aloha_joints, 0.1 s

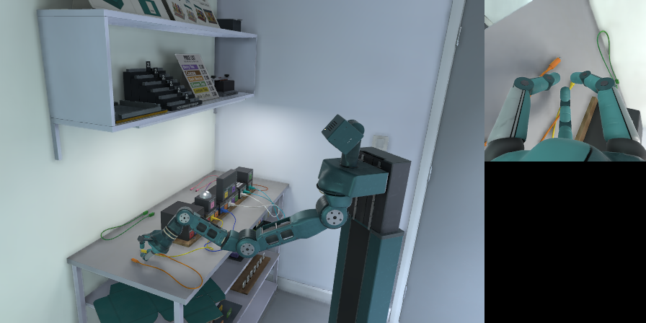R joints 24 57 63 17 -81 77, 727 -310 894, 47 -62 -63, -50 -77 39, 21, tips 0 -19 153, 16 9 153, -16 9 153. Torso joints 486. Base. Camera 843 978 1671, -36 -88 -30, -93 36 4
[0.414, 1.002, 1.096, 0.304, -1.410, 1.341, 0.14, 0.000, -0.019, 0.153, 0.016, 0.009, 0.153, -0.016, 0.009, 0.153, 0.486, 0.000, 0.000, 0.000]

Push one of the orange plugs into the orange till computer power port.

[0.414, 1.009, 1.101, 0.303, -1.422, 1.345, 0.14, 0.000, -0.019, 0.153, 0.016, 0.010, 0.153, -0.016, 0.009, 0.153, 0.475, 0.000, 0.000, 0.000]
